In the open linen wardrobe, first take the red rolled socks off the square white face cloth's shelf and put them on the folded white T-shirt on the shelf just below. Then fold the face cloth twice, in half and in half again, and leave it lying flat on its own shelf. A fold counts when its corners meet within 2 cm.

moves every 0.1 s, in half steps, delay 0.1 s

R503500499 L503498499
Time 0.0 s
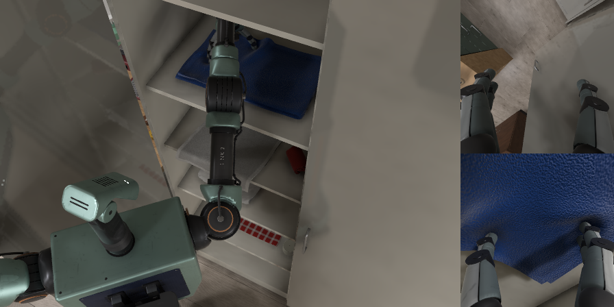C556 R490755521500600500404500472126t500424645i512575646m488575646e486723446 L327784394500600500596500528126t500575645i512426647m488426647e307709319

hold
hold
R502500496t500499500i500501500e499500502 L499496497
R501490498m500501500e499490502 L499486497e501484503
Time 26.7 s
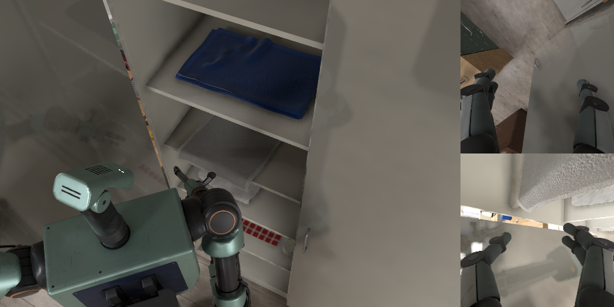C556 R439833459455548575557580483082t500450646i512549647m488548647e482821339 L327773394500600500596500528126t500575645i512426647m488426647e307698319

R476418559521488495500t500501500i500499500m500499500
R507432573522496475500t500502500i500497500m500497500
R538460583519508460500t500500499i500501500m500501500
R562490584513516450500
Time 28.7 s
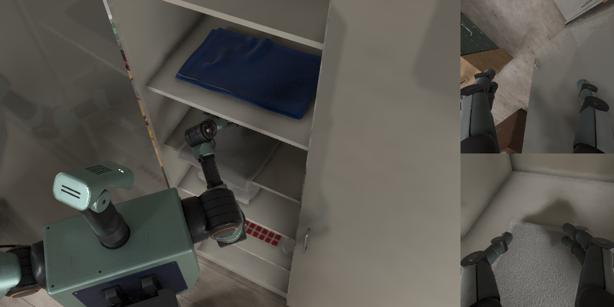C556 R479827515534553578593490466080t500450646i512548647m488548647e482825399 L327773394500600500596500528126t500575645i512426647m488426647e307699319

R501500498
hold
hold
R503504499
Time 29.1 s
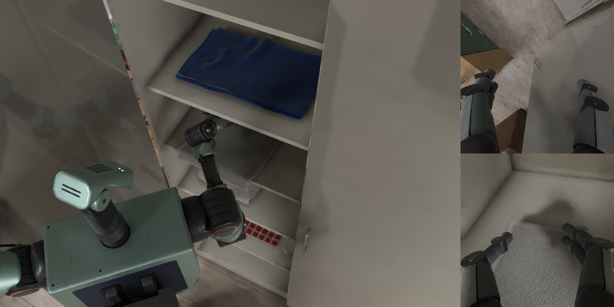C556 R479827515534553578593490466080t500450646i512548647m488548647e482825399 L327773394500600500596500528126t500575645i512426647m488426647e307699319

R507528508
R510552516
R510548512
R505530503
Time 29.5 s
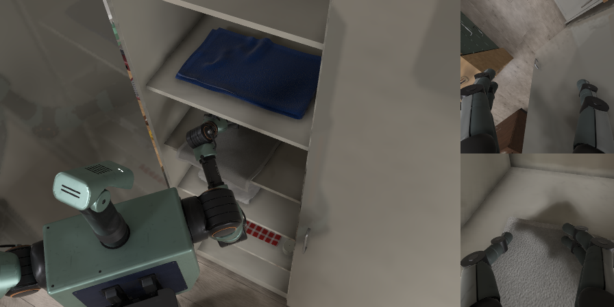C556 R480835517534553577593490466080t500450646i512548647m488548647e483826399 L327773394500600500596500528126t500575645i512426647m488426647e307699319

R501512498
hold
hold
hold
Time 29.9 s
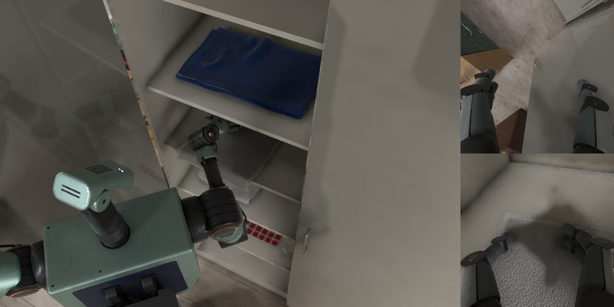C556 R481837518534553578593490466080t500451646i512548647m488548647e483826398 L327773394500600500596500528126t500575645i512426647m488426647e307699319

hold
hold
R502502514498498499500
R500502530498496499500
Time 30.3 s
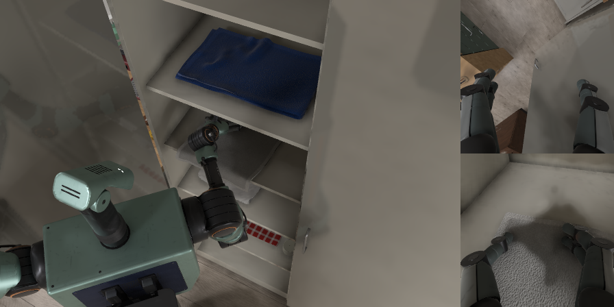C556 R481837518534553578593490466080t500451646i512548647m488549647e483825399 L327773394500600500596500528126t500575645i512426647m488426647e307699319

R498502542500494500500m500499500
R497502548500492500500
R497500553500490500500
R499500554500490500500
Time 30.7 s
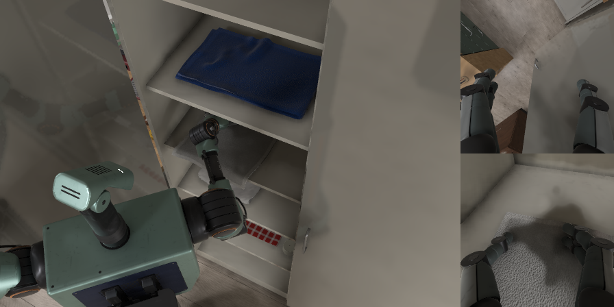C556 R479837529529553580595490471080t500451645i512548647m488548646e483822407 L327773394500600500596500528126t500575645i512426647m488426647e307699319

R500502552500492500500
R497502548500492500500
R498500530
hold
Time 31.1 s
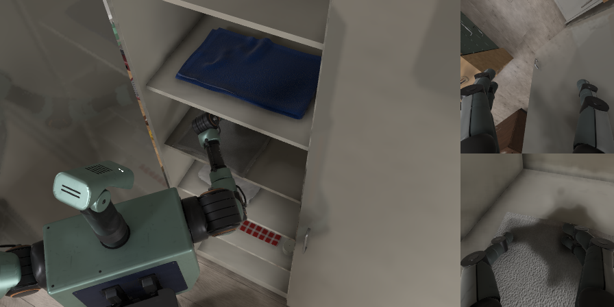C556 R479837538525552581597490476080t500451646i512548647m488548646e483819415 L327773394500600500596500528126t500575645i512426647m488426647e307699319

hold
hold
R499470488t500508500i500492500m500491500
R501444473t500511500i500488500m500488500
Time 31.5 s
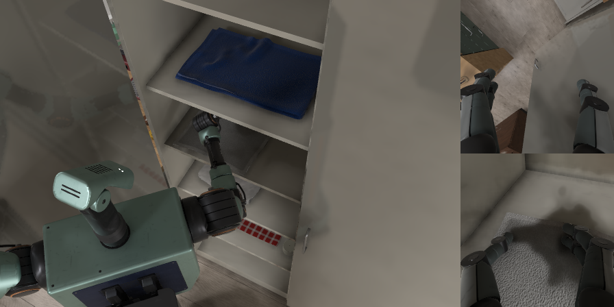C556 R478836538525553581597490476080t500451646i512548647m488548646e483819415 L327773394500600500596500528126t500575645i512426647m488426647e307699319

R513456441500504500500i500488500m500488500
R530486408500510500500t500509500i500489500m500489500
R540502390500514500500t500504500i500495500m500495500
R540502390502514501500t500505500i500495500m500495500
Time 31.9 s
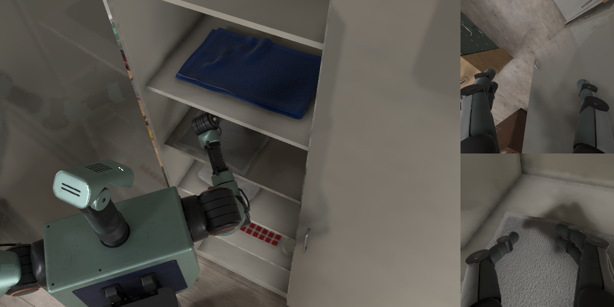C556 R483830521530553579595490471053t500464646i512534647m488533647e489824402 L327773394500600500596500528126t500575645i512426647m488426647e307699319

R539500392502514501500t500502500i500498500m500499500
R536500392500514500500t500506499i500495499m500495499
R534500392498512499500t500502500i500498500m500499500
R534498392498512499500t500506499i500496499m500496499
